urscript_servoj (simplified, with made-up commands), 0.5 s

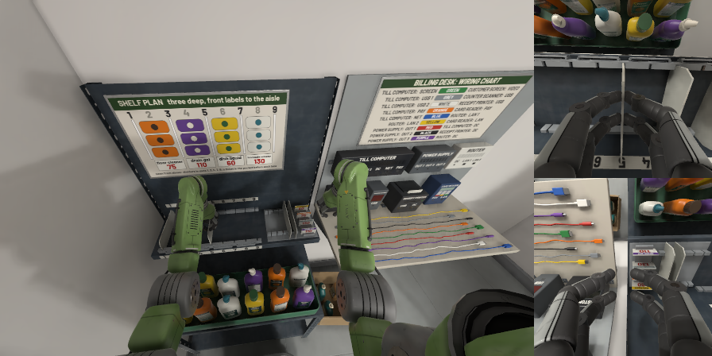R joints 14 -10 83 47 131 133 27, 555 -315 1112, 23 -6 -97, 1 100 -6, 20, tips 18 -18 146, 18 18 147, -18 18 147, -18 -18 147. L joints 0 15 39 58 129 135 40, 604 196 1017, 9 0 -100, 0 100 0, 0, tips 19 6 145, 18 -7 145, -18 -7 146, -18 6 146. Torso joints 836. Base. Camera 119 -10 1691, 75 -8 -65, -11 -99 0
right: servoj([0.2433, -0.1819, 1.4470, 0.8136, 2.2890, 2.3173, 0.4755])
right: rq_move(215)
right: set_thumb([0.018, -0.018, 0.146])
right: set_index([0.018, 0.018, 0.147])
right: set_middle([-0.018, 0.018, 0.147])
right: set_ring([-0.018, -0.018, 0.147])
left: servoj([-0.0039, 0.2702, 0.6720, 1.0051, 2.2555, 2.3642, 0.6911])
left: rq_move(255)
left: set_thumb([0.019, 0.006, 0.145])
left: set_index([0.018, -0.007, 0.145])
left: set_middle([-0.018, -0.007, 0.146])
left: set_ring([-0.018, 0.006, 0.146])
set_torso([0.836])
set_base([0.000, 0.000, 0.0000])

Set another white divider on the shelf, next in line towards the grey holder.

right: servoj([0.2430, -0.1798, 1.4455, 0.8124, 2.2893, 2.3167, 0.4761])
right: rq_move(214)
left: servoj([-0.0067, 0.2917, 0.6038, 1.0093, 2.3073, 2.2752, 0.7515])
left: set_thumb([0.019, -0.014, 0.133])
left: set_index([0.018, 0.023, 0.126])
left: set_middle([-0.018, 0.024, 0.126])
left: set_ring([-0.018, -0.024, 0.126])
set_base([0.000, 0.000, -0.0001])
